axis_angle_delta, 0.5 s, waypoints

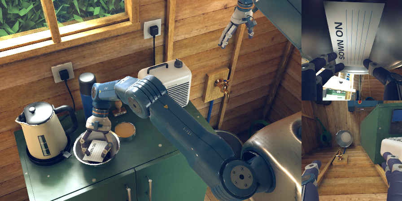R 663 -225 318, 1 0 -100, 0 100 0, 126, tips 0 -75 146, 12 74 147, -12 74 147. L 544 475 82, -43 38 -82, -60 -80 -5, 47, tips 0 33 145, 12 -39 147, -12 -23 145. Camera -207 606 1077, 64 -31 -70, -44 -90 0

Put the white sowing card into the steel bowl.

right position: 0.0 0.0 0.0; rotation: 0.01 1.00 0.01 0.1
left position: 0.0 0.0 0.0; gripper: 6.4; thumb: 0.0 0.9 0.0; index: 0.0 0.0 -0.1; middle: 0.0 -1.6 0.2
